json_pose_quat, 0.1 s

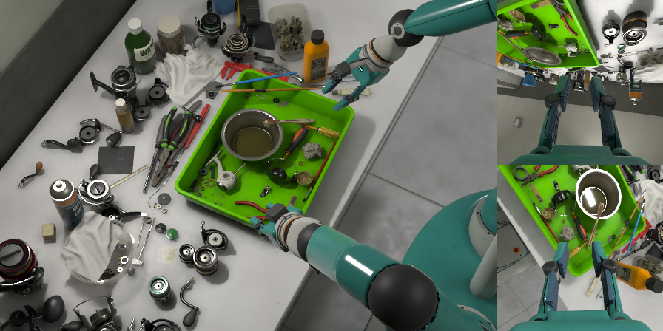R 494 -211 205, 43 34 -84, 86 -45 25, 33. L 488 109 202, 61 -32 -72, 35 93 -11, 30. Camera 132 734 1658, 26 -42 -87, -87 -49 -3
{"right": {"position": [0.494, -0.211, 0.205], "rotation": [0.028, -0.803, -0.523, -0.285], "gripper": 0.033}, "left": {"position": [0.488, 0.109, 0.202], "rotation": [0.354, 0.148, 0.916, -0.118], "gripper": 0.030}}

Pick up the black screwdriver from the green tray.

{"right": {"position": [0.505, -0.205, 0.189], "rotation": [0.027, -0.784, -0.560, -0.267], "gripper": 0.025}, "left": {"position": [0.491, 0.082, 0.199], "rotation": [0.398, 0.305, 0.863, -0.060], "gripper": 0.022}}
